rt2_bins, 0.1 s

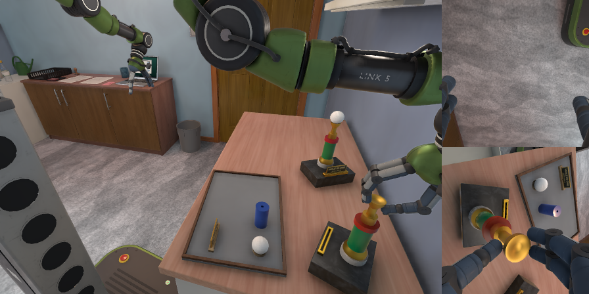R 193 -740 218, 1 50 -87, 1 87 50, 28, tips 0 -23 145, 12 22 147, -12 22 147. L 632 291 223, 0 0 -100, -100 0 0, 126, tips 0 75 145, 12 -74 147, -12 -74 147. Base. Camera -232 -612 535, 77 39 -50, 44 -90 -2

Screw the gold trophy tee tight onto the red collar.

0 128 129 128 128 128 117 212 128 129 128 128 127 128 128 131 128 128 128 128 128 128 128 0 128 128 128 128 128 128 128 128 128 128 128 128
